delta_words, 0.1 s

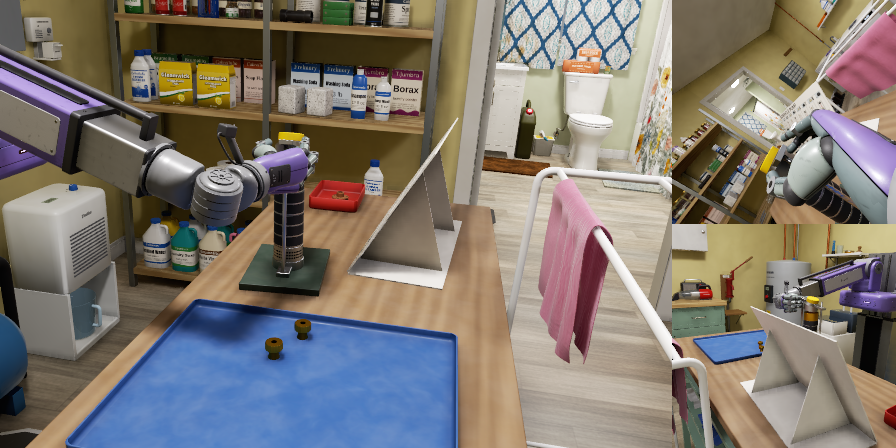R -82 232 1034, -16 -10 98, 99 0 16, 45, tips 16 20 120, 21 87 123, 4 73 122, -13 73 119, -28 88 105. Base. Camera 503, 2 34 94, 100 -5 0

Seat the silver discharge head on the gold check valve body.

R down 2 close 1t500500500i500500500m500500500r500500500l500500500 B500500500
